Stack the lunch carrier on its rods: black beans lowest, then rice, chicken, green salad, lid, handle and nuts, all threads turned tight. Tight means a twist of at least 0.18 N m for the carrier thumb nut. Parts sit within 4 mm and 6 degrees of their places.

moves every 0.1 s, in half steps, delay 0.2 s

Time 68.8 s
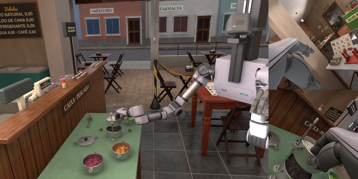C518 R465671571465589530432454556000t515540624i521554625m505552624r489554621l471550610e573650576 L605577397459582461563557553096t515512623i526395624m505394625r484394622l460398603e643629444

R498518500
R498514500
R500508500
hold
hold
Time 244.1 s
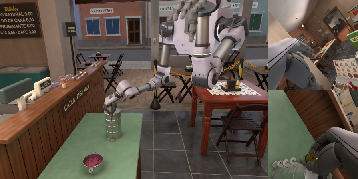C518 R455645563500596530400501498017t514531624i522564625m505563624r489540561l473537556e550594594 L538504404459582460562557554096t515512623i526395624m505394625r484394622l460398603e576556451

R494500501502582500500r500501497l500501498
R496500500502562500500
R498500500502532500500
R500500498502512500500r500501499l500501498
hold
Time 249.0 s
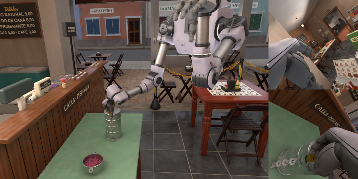C518 R454645562522595523428500569018t515530624i522563625m505563625r488543556l472540551e533591574 L538504404459582460562557554096t515512623i526395624m505394625r484394622l460398603e576556451

R504496496500432500500t500499500i500501500m500501500
R506498497500416500500
R508500501500404500500t499499500i500501500m500501500
R508500503498396500500i500501500m500501500
R508500503498396500500t499499500i500502500m500502500
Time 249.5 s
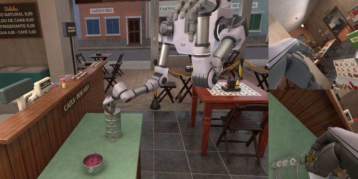C518 R454645562503595531400501509022t515528624i522564625m505565625r488543556l472540551e547594587 L538504404459582460562557554096t515512623i526395624m505394625r484394622l460398603e576556451

R508500503498394500500
R505500506498400500500i500501500m500500499
R503500508498404500500
R503500506498416500500
R503500506498430498500i500501500m500500501r500498504l500499503
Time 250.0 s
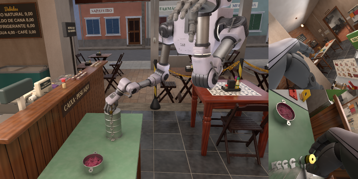C518 R455645563476595521435500424024t514527624i522566625m505566624r488543556l472540551e549590614 L538504404459582461562557554096t515512623i526395624m505394625r484394622l460398603e576556451

R502500504498458498500m500501501r500499505l500499504
R500500502498486498500t501500500r500499505l500499504
Rr500499504l500499504
hold
hold
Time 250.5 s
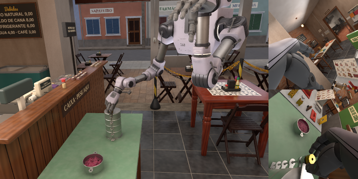C518 R455645563471595511464500407025t515527624i522567626m505567625r489541561l473538556e543585624 L538504404459582460562557554096t515512623i526395624m505394625r484394622l460398603e576556451

hold
R500502500
R500504500
Rr500500501
Rr500500502l500500501
hold
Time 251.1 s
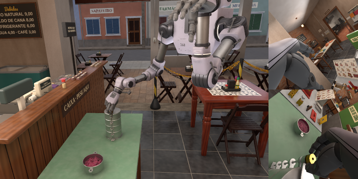C518 R455645563471595511464500407025t515527624i522567626m505567625r489540564l473538558e543585624 L538504404459582460562557554096t515512623i526395624m505394625r484394622l460398603e576556451

hold
R500500500500504500500t500503500i500496500m500496500r500500502l500500502
R500500500500510500500t500505500i499494500m500495500
R500500500500522500500m500495500
R500500498502540500500t500504499i500498499m500499499
R498502496502564500500t501512496i500495497m500495497r500500497l500500498
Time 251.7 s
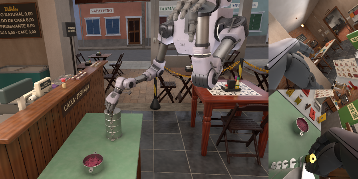C518 R455645563472595512459500409021t515528625i522564626m505564626r489540566l473538560e543586623 L538504404459582460562557554096t515512623i526395624m505394625r484394622l460398603e576556451

R497502494500586500500t502520493i499491496m500491495
R495500494500600500500i499490497r500500497l500500497
R493500495502606500500t503519493m500490496r500500497
R494498497504608502500t503519493i499490497m500489496r500500497l500500498
R492498499502608502500i499490497r500500497l500500498
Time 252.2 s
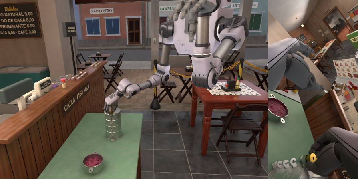C518 R455645562492596528405501470017t515531624i522563625m505563625r489540563l473538557e551594599 L538504404459582460562557554096t515512623i526395624m505394625r484394622l460398603e576556451

R492500499502604500500r500500497l500500498
R492498501502598500500l500500498
R494498501502580500500r500501497l500501498
R496498502502560500500
R498498500502534498500l500501498
